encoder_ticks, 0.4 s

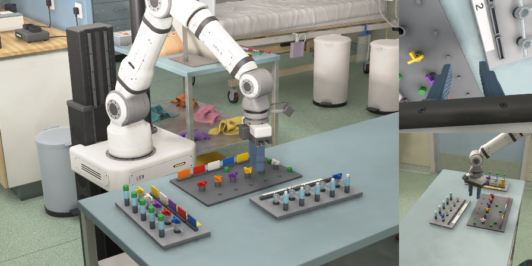R joints -8 24 103 0 52 -57, 575 74 947, 1 0 -100, 91 -41 1, 39. Torso joints 445. Base. Camera 1713 -1031 1604, -74 59 -34, 63 77 -3
1954,2326,3217,2046,2641,1397,39,445,0,0,2048

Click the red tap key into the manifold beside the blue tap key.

2046,2236,3360,2046,2594,1834,39,445,0,0,2048
